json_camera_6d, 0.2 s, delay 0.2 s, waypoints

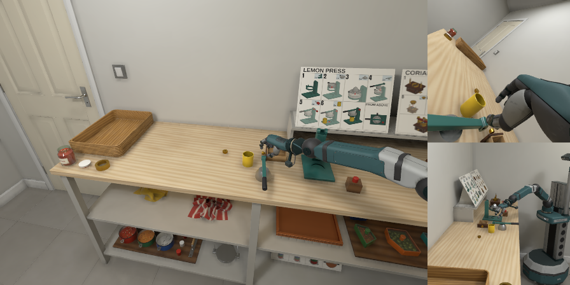R 236 39 1076, -25 47 85, -61 -76 24, 18, tips 15 23 124, 16 70 125, 6 43 74. Base. Camera 725, -3 -85 -53
{"arm": {"position": [0.236, 0.039, 1.076], "rotation": [-0.753, 0.454, -0.476, -0.608, -0.756, 0.241], "gripper": 0.018, "thumb": [0.015, 0.023, 0.124], "index": [0.016, 0.070, 0.125], "middle": [0.006, 0.043, 0.074]}, "base": [0.000, 0.000, 0.000]}

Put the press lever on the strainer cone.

{"arm": {"position": [0.225, 0.048, 1.048], "rotation": [-0.591, 0.678, -0.437, -0.800, -0.561, 0.212], "gripper": 0.018, "thumb": [0.015, 0.023, 0.124], "index": [0.015, 0.071, 0.125], "middle": [0.006, 0.044, 0.075]}, "base": [0.000, 0.000, 0.000]}
